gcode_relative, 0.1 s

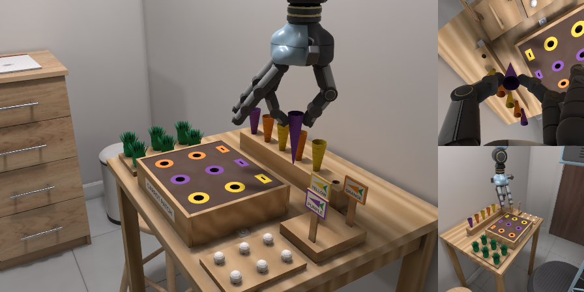R 590 165 194, 0 0 -100, -94 35 0, 23, tips 0 -24 176, 30 113 167, 0 22 178, -30 113 167. Camera 217 -503 472, 28 87 -42, 95 -31 0

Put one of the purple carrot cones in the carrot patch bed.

G91 G1 X-15.8 Y6.7 Z0.3 A0.1 B0.2 C3.8 S8.2
